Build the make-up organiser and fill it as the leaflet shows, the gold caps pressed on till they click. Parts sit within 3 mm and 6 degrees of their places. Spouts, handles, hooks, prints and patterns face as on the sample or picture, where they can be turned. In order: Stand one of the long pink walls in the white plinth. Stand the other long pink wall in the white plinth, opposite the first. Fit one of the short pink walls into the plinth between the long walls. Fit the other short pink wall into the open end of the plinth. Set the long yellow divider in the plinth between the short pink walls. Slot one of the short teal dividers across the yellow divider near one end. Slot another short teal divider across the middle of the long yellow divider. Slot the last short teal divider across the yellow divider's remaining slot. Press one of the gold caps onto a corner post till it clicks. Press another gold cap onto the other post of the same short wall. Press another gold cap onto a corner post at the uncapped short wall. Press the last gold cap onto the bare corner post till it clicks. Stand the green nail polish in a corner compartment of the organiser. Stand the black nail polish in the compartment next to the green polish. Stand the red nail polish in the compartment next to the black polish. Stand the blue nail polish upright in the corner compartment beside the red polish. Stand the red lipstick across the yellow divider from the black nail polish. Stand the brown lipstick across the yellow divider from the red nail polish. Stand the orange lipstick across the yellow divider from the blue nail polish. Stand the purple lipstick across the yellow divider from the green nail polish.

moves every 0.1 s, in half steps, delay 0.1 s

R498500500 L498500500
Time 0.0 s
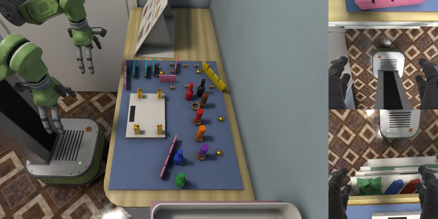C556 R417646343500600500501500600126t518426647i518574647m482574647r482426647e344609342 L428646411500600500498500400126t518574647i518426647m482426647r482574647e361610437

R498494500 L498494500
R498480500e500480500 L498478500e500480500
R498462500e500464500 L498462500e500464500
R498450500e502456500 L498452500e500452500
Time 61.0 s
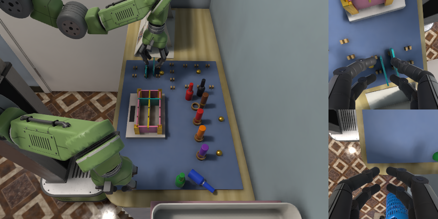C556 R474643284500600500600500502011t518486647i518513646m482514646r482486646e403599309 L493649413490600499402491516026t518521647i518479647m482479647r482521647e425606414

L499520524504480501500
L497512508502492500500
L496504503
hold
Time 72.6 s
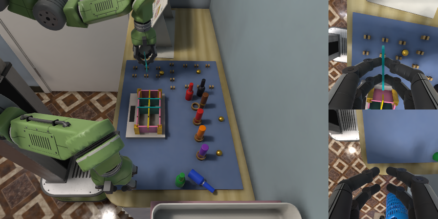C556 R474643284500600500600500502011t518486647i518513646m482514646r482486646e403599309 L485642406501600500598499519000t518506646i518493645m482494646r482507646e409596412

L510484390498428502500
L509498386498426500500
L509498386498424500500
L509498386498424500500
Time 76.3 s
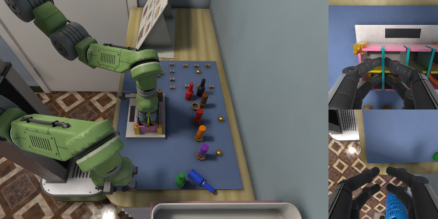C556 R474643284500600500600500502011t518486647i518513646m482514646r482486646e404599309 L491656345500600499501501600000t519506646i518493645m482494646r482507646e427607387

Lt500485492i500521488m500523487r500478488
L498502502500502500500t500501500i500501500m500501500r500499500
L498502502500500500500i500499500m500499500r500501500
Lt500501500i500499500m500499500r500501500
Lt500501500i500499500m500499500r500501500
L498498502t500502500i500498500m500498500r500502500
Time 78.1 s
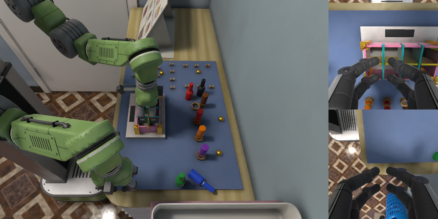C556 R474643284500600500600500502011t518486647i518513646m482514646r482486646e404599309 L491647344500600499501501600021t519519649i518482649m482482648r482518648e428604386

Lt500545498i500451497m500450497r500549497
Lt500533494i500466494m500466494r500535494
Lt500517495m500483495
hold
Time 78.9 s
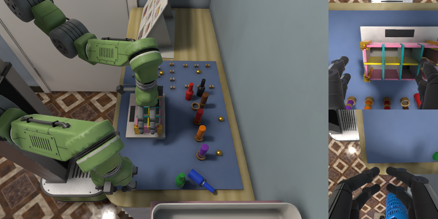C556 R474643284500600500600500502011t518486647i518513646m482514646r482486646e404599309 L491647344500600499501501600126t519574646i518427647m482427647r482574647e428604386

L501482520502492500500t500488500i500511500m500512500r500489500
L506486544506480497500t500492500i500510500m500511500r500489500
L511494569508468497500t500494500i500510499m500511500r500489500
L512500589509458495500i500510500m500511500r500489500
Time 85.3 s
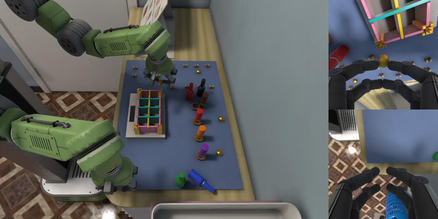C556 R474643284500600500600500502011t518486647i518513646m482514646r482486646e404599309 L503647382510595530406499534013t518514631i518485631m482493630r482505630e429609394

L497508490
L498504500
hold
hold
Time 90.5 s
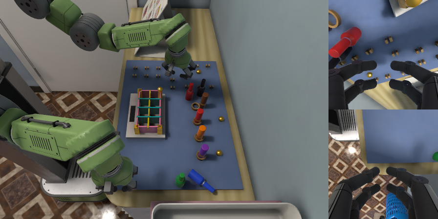C556 R474643284500600500600500502011t518486647i518513646m482514646r482486646e404599309 L523649397515595528412500548021t519519631i518481631m482482630r482519631e439606398

L573506567505518495500
L573522567507518495500
L573540565507518493500
L564552556505516493500
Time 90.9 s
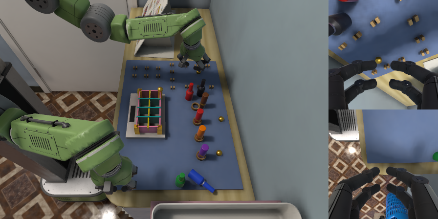C556 R474643284500600500600500502011t518486647i518513646m482514646r482486646e403599309 L541654413522593530420500560021t519519631i518481631m482482630r482519631e450599404

L553554548505514495500
L532542532
L516524516501504496500
hold
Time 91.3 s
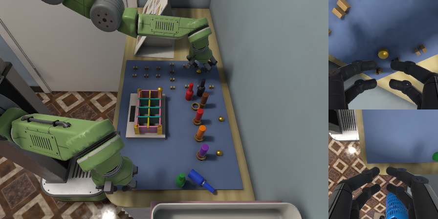C556 R474643284500600500600500502011t518486647i518513646m482514646r482486646e403599309 L549662420526592531424499565021t519519631i518481631m482482630r482519631e457592407

L498500500500502498500
L496498501
hold
hold
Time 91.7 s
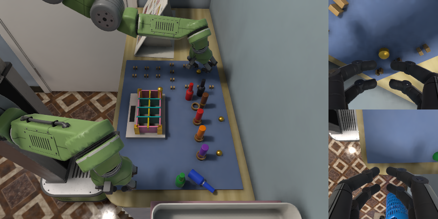C556 R474643284500600500600500502011t518486647i518513646m482514646r482486646e403599309 L549663420526591531424500565021t519519631i518481631m482482630r482519631e457592407

L498506500
L496514501
L496518501
L496518501
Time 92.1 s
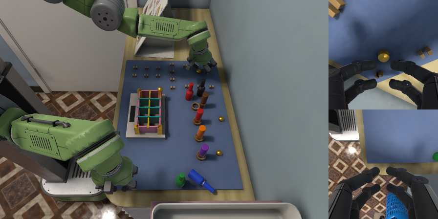C556 R474643284500600500600500502011t518486647i518513646m482514646r482486646e403599309 L549665420526591531424500565021t519519631i518481631m482482630r482519631e457592407

L496512501
L496506501
hold
hold
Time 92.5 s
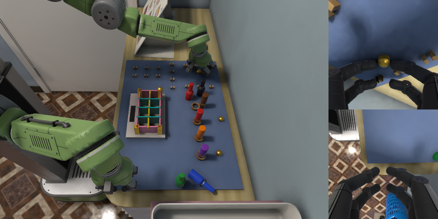C556 R474643284500600500600500502011t518486647i518513646m482514646r482486646e403599309 L549668420527591531424500565021t519519631i518481631m482482630r482519631e458590407

hold
hold
hold
L494498501
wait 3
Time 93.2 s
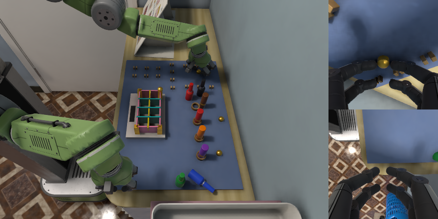C556 R474643284500600500600500502011t518486647i518513646m482514646r482486646e403599309 L549668420526591531424500565021t519519631i518481631m482482630r482519631e458591407

hold
Lt500495500i500504500m500504500r500495500
Li500505500
Li500505500m500505500r500495500
Lt500502500i500500499m500505501r500495500
Lt500502499i500499499m500505500r500495500
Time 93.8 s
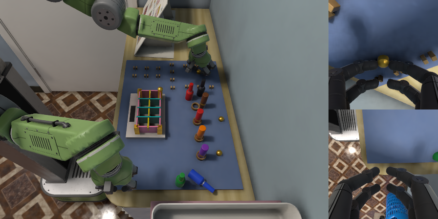C556 R474643284500600500600500502011t518486647i518513646m482514646r482486646e403599309 L549668420527591531424500565016t519516631i518484631m482485630r482514631e458591407

Lm500505500r500495500
Lm500505500r500495500
Lm500505500r500495500
Lt500499500m500503500r500498500
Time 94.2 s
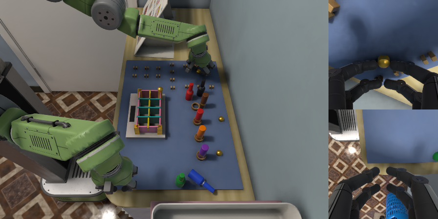C556 R474643284500600500600500502011t518486647i518513646m482514646r482486646e403599309 L549668420526591531424500565018t519517630i518483630m482492631r482508631e458591407

Lt500496499i500504499m500503498r500497498
Lt500498500i500501500m500502499r500498499
Lm500501499r500499499
Lt500497499i500503499m500504498r500496498
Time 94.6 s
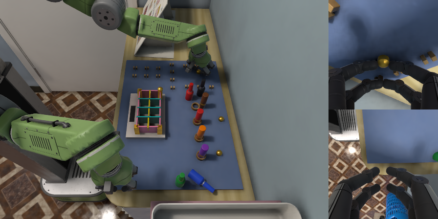C556 R474643284500600500600500502011t518486647i518513646m482514646r482486646e403599309 L549668420527591531424500565016t519516630i518484630m482493631r482506631e458591407

Lt500496499i500505498m500506497r500494497
Lt500496498
Lt500496498i500506497m500506497r500494497
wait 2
L496486501i500506498
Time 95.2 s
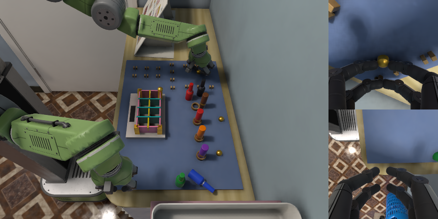C556 R474643284500600500600500502011t518486647i518513646m482514646r482486646e403599309 L549668420527591531424500565014t519514630i518484630m482494630r482506630e458591407

L494470501
L492442499
L483420494
L465414480
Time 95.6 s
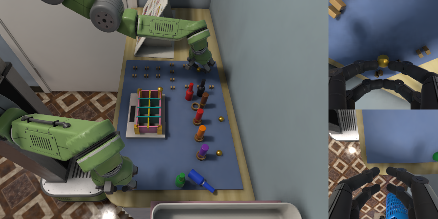C556 R474643284500600500600500502011t518486647i518513646m482514646r482486646e403599309 L549662420527591531424500566014t519514630i518484630m482494630r482506630e455594407

L443424467
L423452454500498502500
L410478445
L404494442
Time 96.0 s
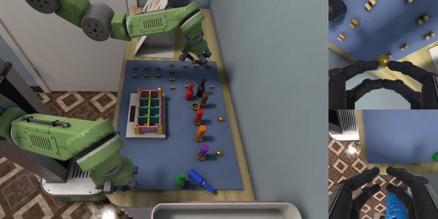C556 R474643284500600500600500502011t518486647i518513646m482514646r482486646e403599309 L538647414527591530424501566014t519514630i518484631m482494630r482506630e446602405

L404498442500498502500
L404502442
L406502442
L403502440500498502500
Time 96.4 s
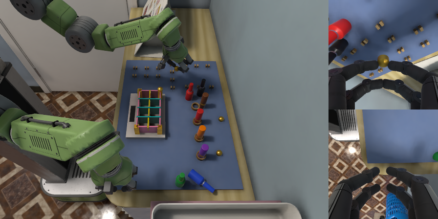C556 R474643284500600500600500502011t518486647i518513646m482514646r482486646e403599309 L519646401527591530424501565014t519514630i518484631m482494630r482506630e431612401

L403500440
L404500442
L406502444500498502500
L417502448
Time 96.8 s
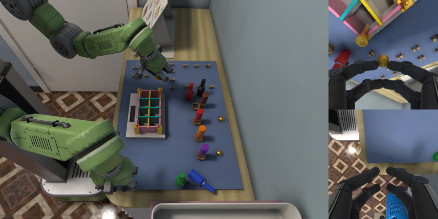C556 R474643284500600500600500502011t518486647i518513646m482514646r482486646e404599309 L499646389527591531424501565014t519514630i518484631m482494630r482506630e417617399

L430504457500498502500
L454510472
L476516487
hold
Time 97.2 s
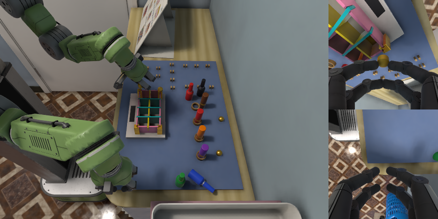C556 R474643284500600500600500502011t518486647i518513646m482514646r482486646e404599309 L484647380526591531423500564014t519514630i518484631m482494630r482506630e408618399

L496504501
hold
hold
hold
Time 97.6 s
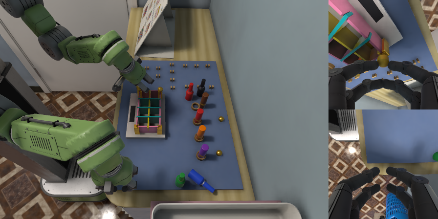C556 R474643284500600500600500502011t518486647i518513646m482514646r482486646e404599309 L483649379525592531423500564014t519514630i518484631m482494630r482506630e408619399

hold
hold
L500500502
hold
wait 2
